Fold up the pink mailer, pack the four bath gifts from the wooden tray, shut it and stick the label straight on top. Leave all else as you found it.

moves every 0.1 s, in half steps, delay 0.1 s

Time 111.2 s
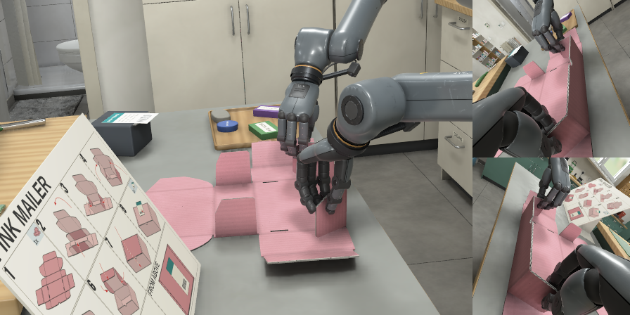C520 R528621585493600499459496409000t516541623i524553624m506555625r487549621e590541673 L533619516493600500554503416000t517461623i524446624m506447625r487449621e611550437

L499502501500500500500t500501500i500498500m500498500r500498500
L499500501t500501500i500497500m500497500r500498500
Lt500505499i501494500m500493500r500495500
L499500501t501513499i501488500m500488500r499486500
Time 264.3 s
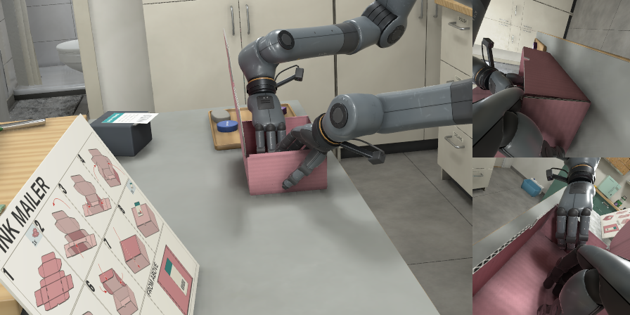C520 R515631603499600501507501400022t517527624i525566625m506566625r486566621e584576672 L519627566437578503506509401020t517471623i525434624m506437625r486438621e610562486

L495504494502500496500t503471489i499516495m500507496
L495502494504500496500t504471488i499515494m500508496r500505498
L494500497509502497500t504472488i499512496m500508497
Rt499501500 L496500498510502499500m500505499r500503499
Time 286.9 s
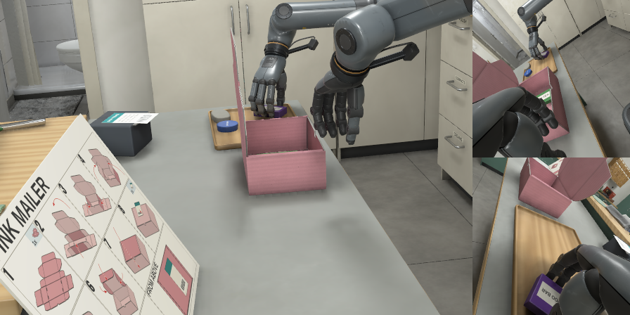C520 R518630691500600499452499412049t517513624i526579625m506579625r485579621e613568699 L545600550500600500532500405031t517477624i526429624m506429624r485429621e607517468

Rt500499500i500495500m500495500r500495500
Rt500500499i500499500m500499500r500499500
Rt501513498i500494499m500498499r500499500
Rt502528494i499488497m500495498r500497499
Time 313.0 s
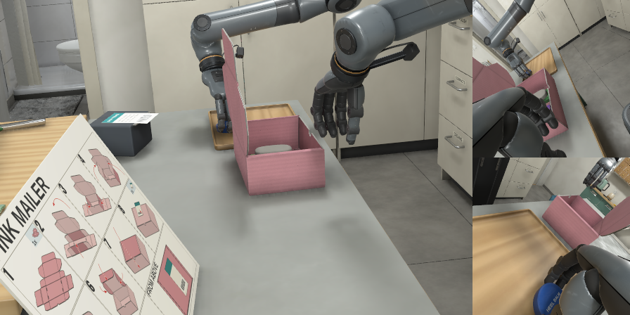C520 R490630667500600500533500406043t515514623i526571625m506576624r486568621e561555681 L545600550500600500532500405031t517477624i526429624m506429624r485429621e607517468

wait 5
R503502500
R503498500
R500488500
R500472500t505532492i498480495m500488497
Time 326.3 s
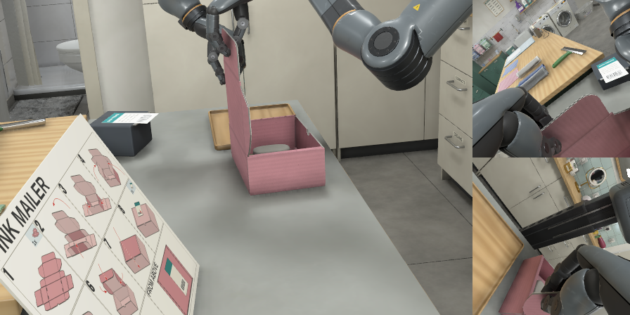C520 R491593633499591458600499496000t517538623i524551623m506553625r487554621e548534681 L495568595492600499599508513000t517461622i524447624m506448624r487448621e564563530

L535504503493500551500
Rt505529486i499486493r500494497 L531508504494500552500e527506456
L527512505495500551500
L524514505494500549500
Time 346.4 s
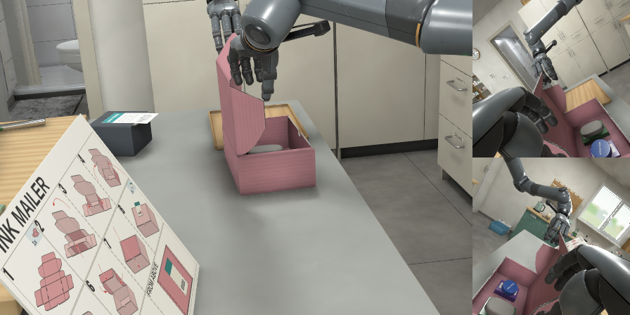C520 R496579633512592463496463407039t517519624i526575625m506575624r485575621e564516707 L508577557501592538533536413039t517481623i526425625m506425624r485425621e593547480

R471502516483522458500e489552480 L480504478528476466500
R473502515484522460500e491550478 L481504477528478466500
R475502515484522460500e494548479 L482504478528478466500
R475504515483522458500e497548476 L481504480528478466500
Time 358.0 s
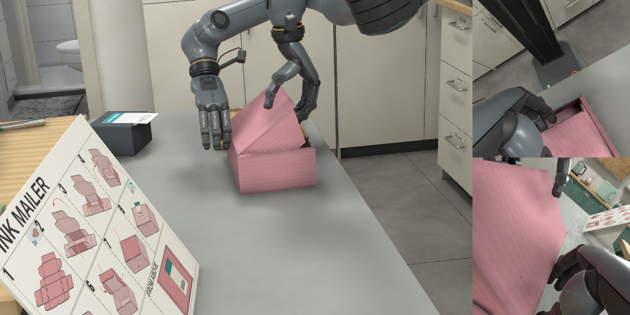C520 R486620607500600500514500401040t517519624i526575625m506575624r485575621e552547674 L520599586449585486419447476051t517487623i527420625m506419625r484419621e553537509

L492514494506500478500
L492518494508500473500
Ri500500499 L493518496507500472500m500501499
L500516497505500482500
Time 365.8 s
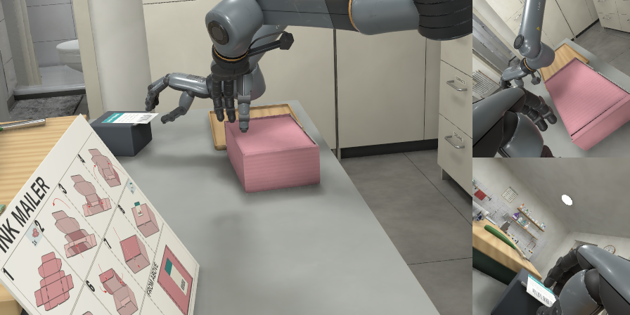C520 R449612640431571516431429517026t517526623i525568624m506568624r485569621e552543680 L499594562500600500518500402050t516487624i527420624m506420625r484419621e571535487

R477500505e502512490
R481500504e500510489
R489498502
hold
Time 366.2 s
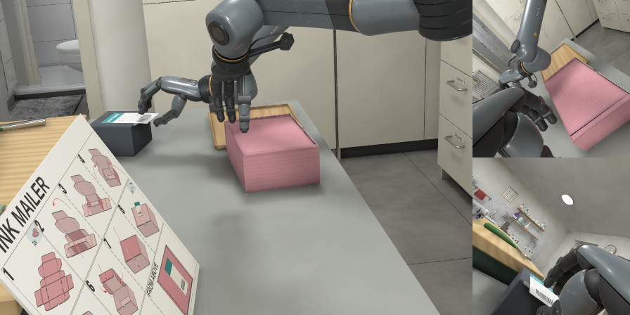C520 R445613641431571516431430516026t517526623i525568624m506568624r485569621e552546677 L499594562500600500518500402050t516487624i527420624m506420625r484419621e571535487

R500500500
hold
Rt500502500i500498500m500498500r500497500
Rt500504500i500496500m500496500r500495500
R500498500m500496500r500495500e506508503
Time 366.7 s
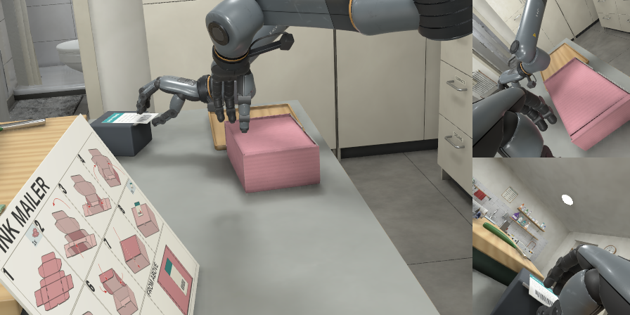C520 R444613641431571516431429516024t517527623i525567624m506567624r486567621e552546677 L499594562500600500518500402050t516487624i527420624m506420625r484419621e571535487

Rt500503500i500496500m500496500r500495500
Rt500503500i500496500m500496500r500495500
Rt500503500i500496500m500496500r500495500
Rt500503500i500496500m500496500r500495500
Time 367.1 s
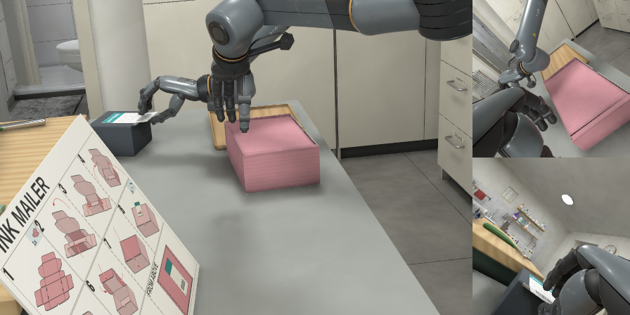C520 R444613641431571516431430516015t517531623i525562625m506562624r486561621e553547677 L499594562500600500518500402050t516487624i527420624m506420625r484419621e571535487

Rt500503500i500496500m500496500r500495500
Rt500503500i500495500m500496500r500495500
Rt500503500i500495500m500495500r500495500
Rt500504500i500495500m500495500r500496500
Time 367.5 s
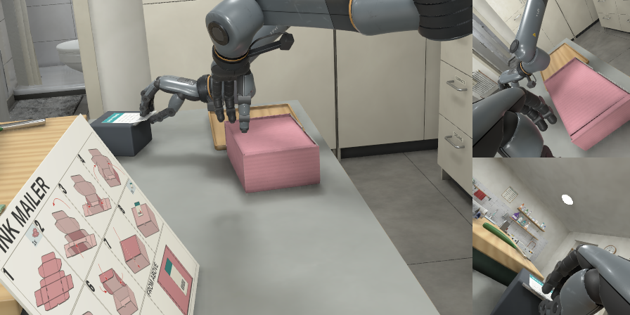C520 R444613641431571516431429516006t517534623i524557625m506557624r487555621e553547677 L499594562500600500518500402050t516487624i527420624m506420625r484419621e571535487

Ri500495500m500495500
Rt500504500m500499500
Rt500501500i500499500r500498500
Rt501513496i499493497m500496498r500496500
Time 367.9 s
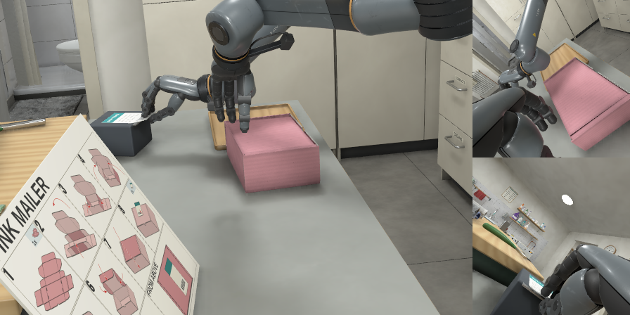C520 R445613641431571516431429516002t517535624i524553625m506554625r487552621e553547677 L499594562500600500518500402050t516487624i527420624m506420625r484419621e571535487

Rt503525489i499486493m500492496
Rt505533484i499482491m500490495r500494497
Rr501492496
Ri499483492m500489495e507510502
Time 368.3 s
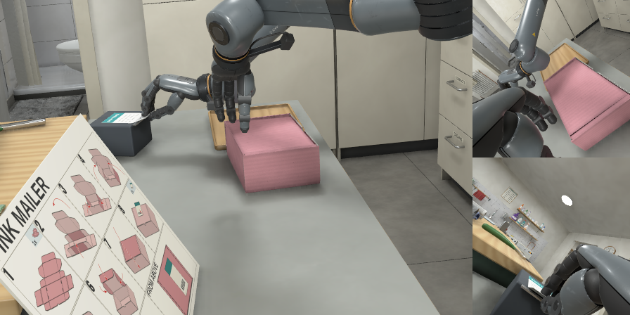C520 R444612641431570517432429516000t517539623i524552624m506553625r487551622e553547677 L499594562500600500518500402050t516487624i527420624m506420625r484419621e571535487

R503504500r501493497
hold
hold
R503504500
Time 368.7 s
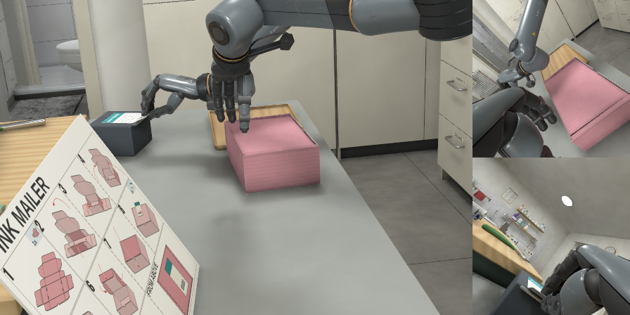C520 R444612641431570517432429516000t517539623i524551624m506553625r487551622e554548678 L499594562500600500518500402050t516487624i527420624m506420625r484419621e571535487

hold
hold
hold
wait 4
R504492499499502501500
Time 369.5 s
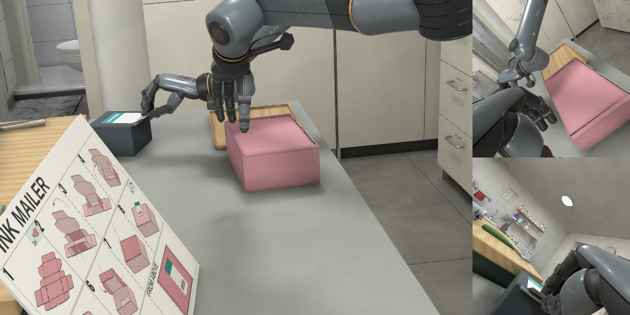C520 R444612641431570517432429516000t517539622i524551624m506553625r487551622e554548678 L499594562500600500518500402050t516487624i527420624m506420625r484419621e571535487

R506480500498502504500
R509468497500500506500t505527487m500490494r501493496
R511458498501500507500
R510446499502500511500t504522489r500498499
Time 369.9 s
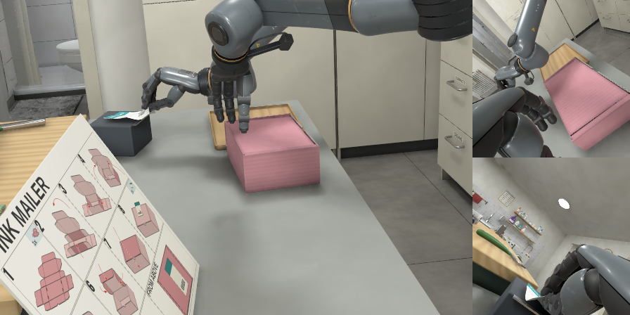C520 R445606641428568517434426516000t516543622i524551624m506551624r488545619e554547680 L499594562500600500518500402050t516487624i527420624m506420625r484419621e571535487

R510438499502500514500t504515494i499488495m500494497r500502501
R519436494504498516500t504517493i499487494e503478527
R530440485504496516500t505520491i499485493m500493496r500501501
R551458472502494514500t505524489i499484492m500492496
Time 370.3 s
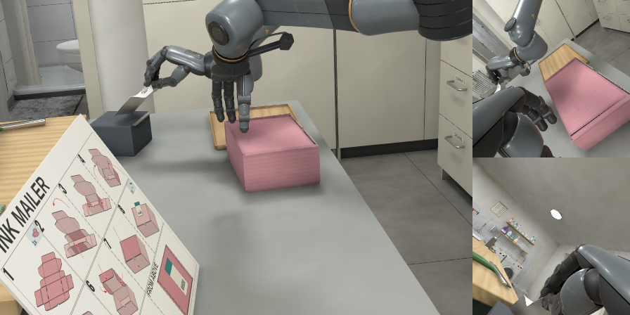C520 R448593640421559518442419513000t516542622i524551624m506551624r488546619e556543686 L499594562500600500518500402050t516487624i527420624m506420625r484419621e571535487

R571482461502490511500t505525487i499483491m500492495r500499500
R579498456501488507500
R581504455500486506500r500499499
R581506455500486506500e517510512
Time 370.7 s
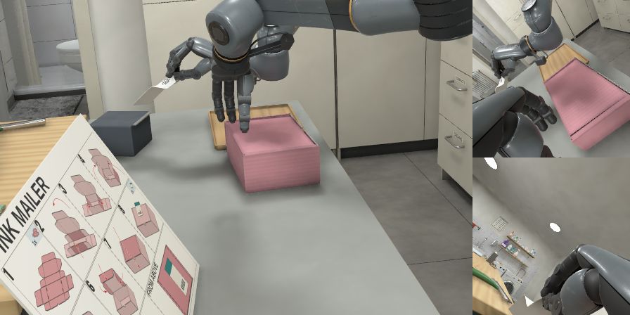C520 R464589631416553512447415508000t516542622i524551624m506551623r488545619e560543692 L499594562500600500518500402050t516487624i527420624m506420625r484419621e571535487

R581508455500488506500e514510509
R578508455500488506500e514514506
R579506453500486506500e514516503
R581506455500486506500e515516502
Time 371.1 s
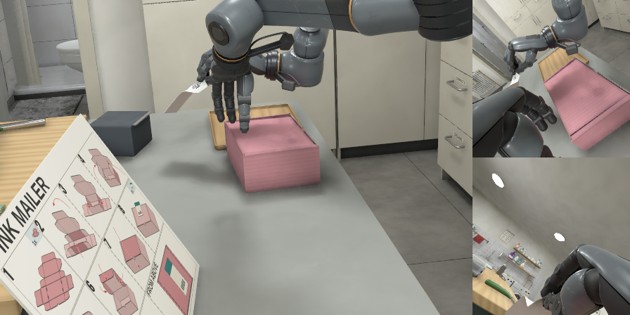C520 R481590620413550503450413503000t516542622i524551624m506551623r488545619e563545694 L499594562500600500518500402050t516487624i527420624m506420625r484419621e571536487

R579506456501486507500e514518498
R579506453500486506500e513520496
R579506453500486506500t506524488e512522495
R577506456500488506500e512522492
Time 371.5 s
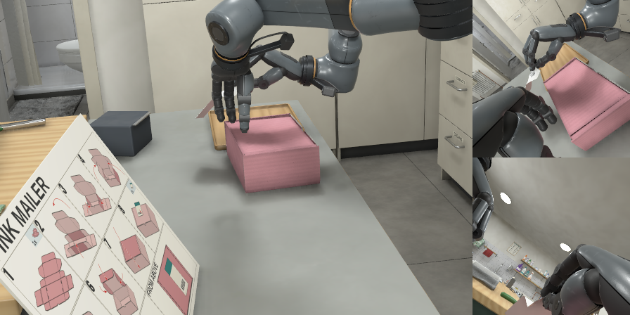C520 R499591610411546493454411498000t516543622i524551624m506551623r488545619e566549694 L499594562500600500518500402050t516487624i527420624m506420625r484419621e571535487

R574506459500488506500e512522489
R566504463501488504500t506521490i499484492m500492496r500501501e509520489
R553504469500490503500t506522489i499483492e507518490
R529502481t506521490i499484492
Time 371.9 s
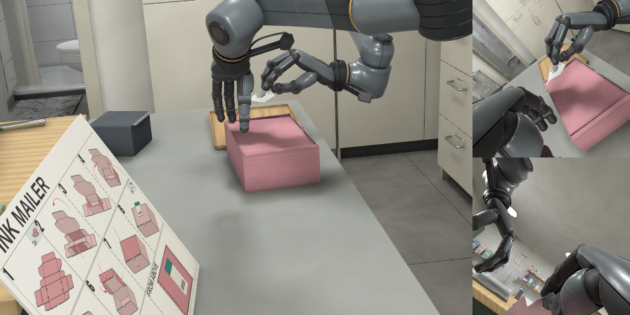C520 R515592601411543486458410493000t516542622i524551624m506551623r488545619e569554692 L499594562500600500518500402050t516487624i527420624m506420625r484419621e571536487

Rt505518492i499486493m500493496
Rt505515494i499487494m500494497
hold
R501500501
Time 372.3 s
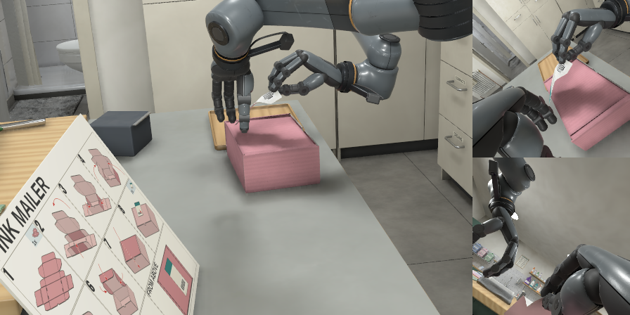C520 R517592599411542484458409493000t516542622i524551624m506551624r488546620e569555691 L499594562500600500518500402050t516487624i527420624m506420625r484419621e571536487

hold
R503502500504496502500
R504506499511492503500
R506508500517488503500
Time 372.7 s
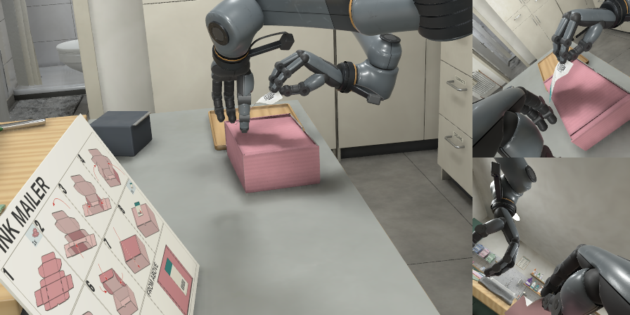C520 R518592599411542484459409490000t517542622i524551624m506551624r488546620e569555692 L499594562500600500518500402050t516487624i527420624m506420625r484419621e571536487

R506508500518486505500
R507508499518486505500
R508508500518488505500
R508508500518488505500
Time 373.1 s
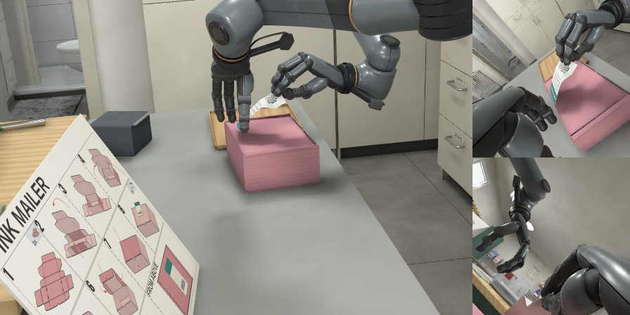C520 R519594599411542481464411474000t517541622i524551624m506551624r488546620e568552694 L499594562500600500518500402050t516487624i527420624m506420625r484419621e571536487

R506508500518486505500
R504506502514490503500
R503502500
hold
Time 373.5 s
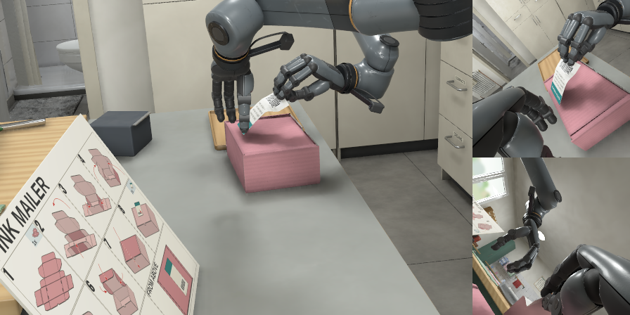C520 R520596599411541479469413461000t517541622i524551624m506551624r488546620e568548696 L499594562500600500518500402050t516487624i527420624m506420625r484419621e571536487

L500500500
hold
R500504500 Lt500495500i499505500m500506500r500505500
R499510499e495500494 Lt500489500i499511500m500511500r501511500
R499516499 Lt500488500i499512500m500512500r501512500
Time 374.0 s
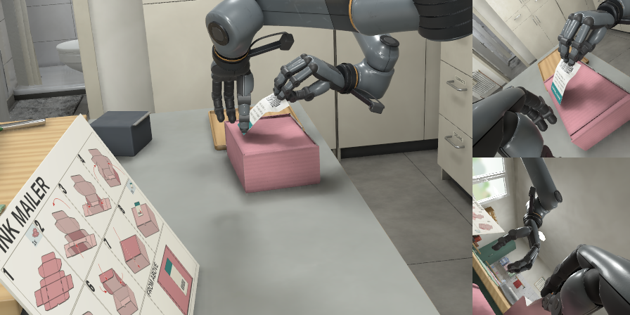C520 R520596599411541479469413461000t517541622i524551624m506551624r488546620e568548696 L499594562500600500518500402048t516486624i526421624m506421625r484420621e571536487

R500516497 Lt500489500i499510500m500505500r501511500
R504518499 Lt500495500i500504500m500505500r500505500
R507518502499504499500 Lt500500499i500499500m500501500r500503500
R508518500499506499500 Lt501493498i500503499m500504499
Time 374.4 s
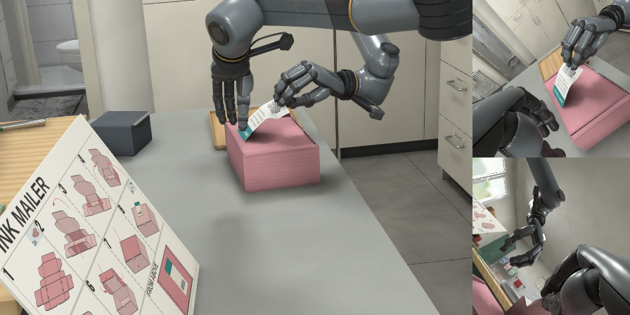C520 R520600598411541479469413461000t517541622i524551624m506551624r488546620e567550695 L499594562500600500518500402024t516473624i525434625m506431625r486434621e571535487

R510518499499508499500 Lt500498500i500501500m500502500
R508518500497508500500 Lt501493498i500503499m500502499
R508518500497506500500 Lt501488497i499506499m500503499
R507518502499506499500 Lt500502500i500500501m500500501
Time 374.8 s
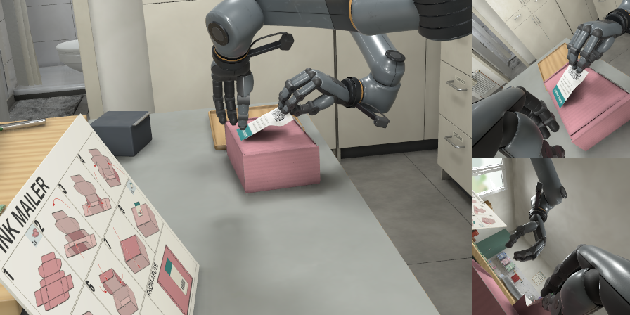C520 R522604599411542483466413464000t517541622i524551624m506551624r488546620e570554692 L499594562500600500518500402018t517470623i525435624m506435624r486435621e571535487

R506516500499506499500 Li500498501m500499501
R504514502497504500500 Lt499508502
R504514502497504500500
R503512500
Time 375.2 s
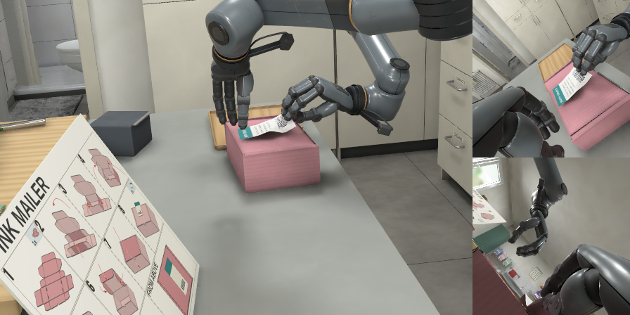C520 R524607599410542485465412467000t517542622i524551624m506551624r488546620e571558690 L499594562500600500518500402019t517470623i525435625m506435625r486435621e571535487

Rt506518492i499485493r500499500
R499504499t506522490i499483492m500493497
Rt506525488i498481490m500493496r500498499
hold
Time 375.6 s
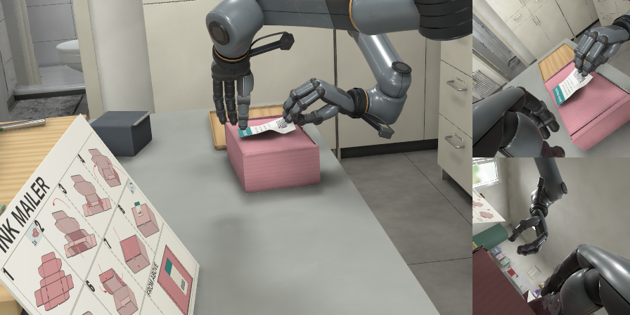C520 R524608599410541486465412468000t517542622i524551624m506550623r488545620e572559690 L499594562500600500518500402020t517472623i525435625m506435625r486435621e571535487

hold
R500504503501496499500t506524488
R500504503501492499500
R501502501501492499500e490488507
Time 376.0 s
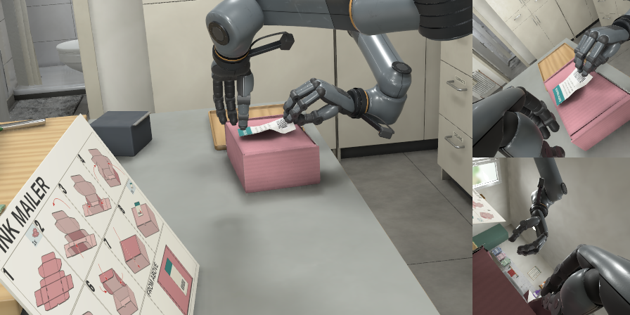C520 R524608599410541485465412467000t517542622i524551624m506550624r488544619e572559690 L499594562500600500518500402020t517472623i525435625m506435625r486435621e571535487

R503502503500492497500e491488505
R503502503499492499500
R503502503500494500500
hold
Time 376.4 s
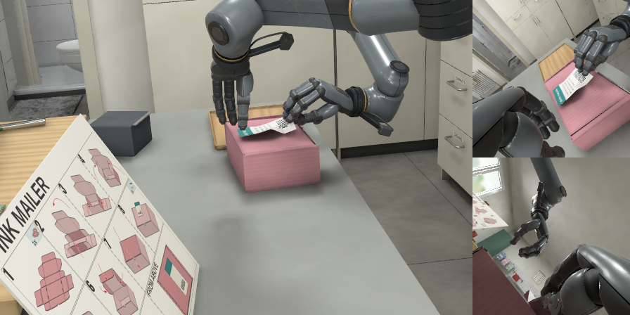C520 R524608599411542480467412466000t517542622i524551624m506550624r488544619e571556691 L499594562500600500518500402020t517472623i525435625m506435625r486435621e571535487

hold
hold
L503504521
L508510544501500499500
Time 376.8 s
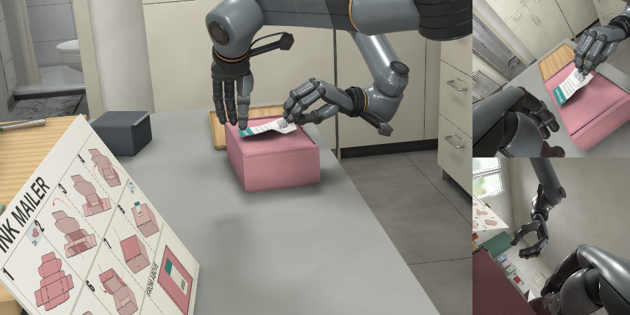C520 R525609600411541479467412465000t517542622i524551624m506550624r488544619e570556692 L499594562500600500518500402020t517472623i525435625m506435625r486435621e571535487

L513514561503500497500
L516516573
L518518578501500499500
L518518578504500499500
